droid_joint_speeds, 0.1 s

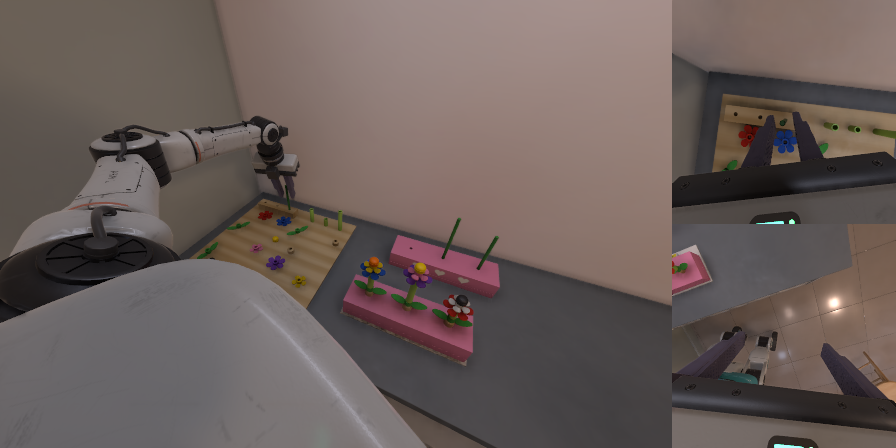R joints -29 130 54 112 128 -92 51, 365 -246 339, 0 0 -100, 0 -100 0, 128. L joints 63 85 -70 66 83 -65 24, 434 724 104, 26 22 -94, 66 -75 0, 30. Torso joints 391. Base. Head 51 40. Camera 123 66 551, 48 60 -64, 78 -63 0

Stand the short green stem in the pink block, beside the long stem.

[0.00, 0.00, 0.00, 0.00, 0.00, 0.00, 0.00, 0.00, 0.01, -0.01, 0.01, -0.02, 0.00, -0.03, -0.01, 1.00, 0.000, 0.000, 0.000, 0.00, 0.00, 0.00]
